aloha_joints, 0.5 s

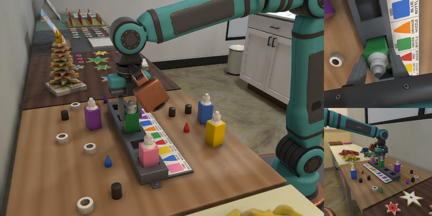R joints -10 7 97 0 75 -94, 715 110 83, 0 0 -100, -97 -24 0, 39. Base. Camera 717 821 454, -11 -89 -44, -99 12 2
[-0.168, 0.125, 1.700, -0.003, 1.316, -1.642, 0.36, 0.000, 0.000, 0.000]

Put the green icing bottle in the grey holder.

[-0.168, 0.129, 1.722, -0.004, 1.292, -1.642, 0.51, 0.000, 0.000, 0.000]
